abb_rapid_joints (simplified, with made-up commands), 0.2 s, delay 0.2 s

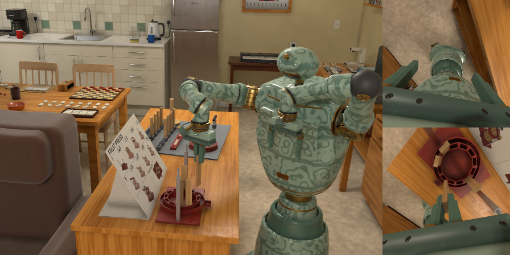R joints 116 26 -97 86 -113 110 13, 551 -122 199, 0 0 -100, 17 -98 0, 9. L joints 147 24 -105 136 148 -79 121, 288 73 226, 0 0 -100, 0 -100 0, 110. Torso joints 249. Base. Camera 1534 828 832, -66 -67 -35, -72 70 2
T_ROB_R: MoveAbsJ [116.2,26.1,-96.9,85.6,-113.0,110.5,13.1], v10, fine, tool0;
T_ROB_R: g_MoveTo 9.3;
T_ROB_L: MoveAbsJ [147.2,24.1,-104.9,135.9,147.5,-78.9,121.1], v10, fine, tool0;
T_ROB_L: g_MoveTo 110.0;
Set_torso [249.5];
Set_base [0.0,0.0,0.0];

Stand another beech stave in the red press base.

T_ROB_R: MoveAbsJ [111.7,19.0,-97.8,74.7,-114.1,106.4,11.6], v300, fine, tool0;
T_ROB_R: g_MoveTo 0.0;
T_ROB_L: MoveAbsJ [147.2,24.2,-104.8,136.0,147.5,-78.8,121.1], v10, fine, tool0;
